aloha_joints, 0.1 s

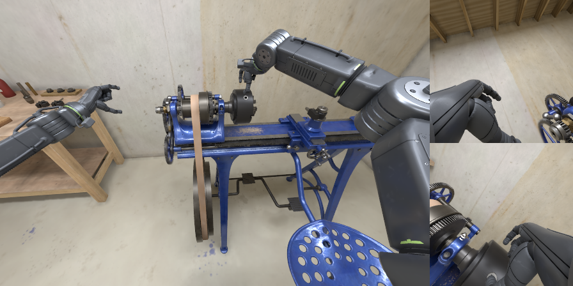R joints 107 31 -95 67 78 -56 40, 716 -161 247, 18 10 -98, 98 6 19, 39, tips 13 4 96, 13 75 97, 5 37 63, -8 34 56, -18 32 50. L joints 73 66 -72 89 15 1 86, 678 298 232, 69 -49 -54, -61 0 -79, 48, tips 12 2 104, 13 -81 105, 5 -37 62, -9 -34 56, -18 -33 50. Torso joints 753. Camera 138 -6 491, 74 -6 -67, -8 -100 0
[1.271, 1.144, -1.249, 1.557, 0.256, 0.012, 1.493, 0.60, 0.012, 0.002, 0.104, 0.013, -0.081, 0.105, 0.005, -0.037, 0.062, -0.009, -0.034, 0.056, -0.018, -0.033, 0.050, 1.860, 0.542, -1.660, 1.165, 1.356, -0.981, 0.694, 0.48, 0.013, 0.004, 0.096, 0.013, 0.075, 0.097, 0.005, 0.037, 0.063, -0.008, 0.034, 0.056, -0.018, 0.032, 0.050, 0.753]

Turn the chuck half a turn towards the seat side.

[1.272, 1.144, -1.250, 1.557, 0.257, 0.012, 1.494, 0.60, 0.012, 0.001, 0.104, 0.013, -0.081, 0.105, 0.005, -0.037, 0.062, -0.009, -0.034, 0.056, -0.018, -0.033, 0.050, 1.825, 0.720, -1.587, 1.235, 1.502, -0.957, 0.611, 0.48, 0.013, 0.004, 0.096, 0.013, 0.074, 0.097, 0.005, 0.037, 0.063, -0.008, 0.034, 0.056, -0.018, 0.033, 0.050, 0.753]
